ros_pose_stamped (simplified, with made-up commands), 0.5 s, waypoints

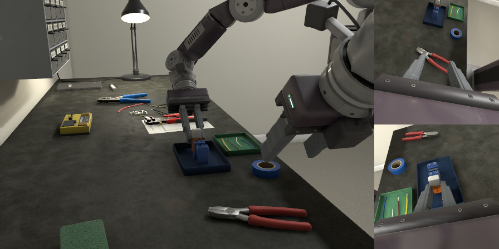R 480 -216 45, 0 79 -61, 100 0 0, 21. L 439 186 168, 0 -70 -71, -100 0 0, 54. Camera 666 584 344, -19 -93 -31, -98 20 -1
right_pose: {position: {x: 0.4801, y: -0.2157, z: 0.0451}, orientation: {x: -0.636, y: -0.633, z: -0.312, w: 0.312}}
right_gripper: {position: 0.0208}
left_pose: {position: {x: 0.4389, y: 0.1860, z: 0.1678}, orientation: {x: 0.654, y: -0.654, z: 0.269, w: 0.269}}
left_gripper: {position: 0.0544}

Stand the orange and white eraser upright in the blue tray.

right_pose: {position: {x: 0.4798, y: -0.2124, z: 0.0353}, orientation: {x: -0.636, y: -0.633, z: -0.312, w: 0.311}}
right_gripper: {position: 0.0001}
left_pose: {position: {x: 0.4383, y: 0.1861, z: 0.1680}, orientation: {x: 0.654, y: -0.654, z: 0.269, w: 0.269}}
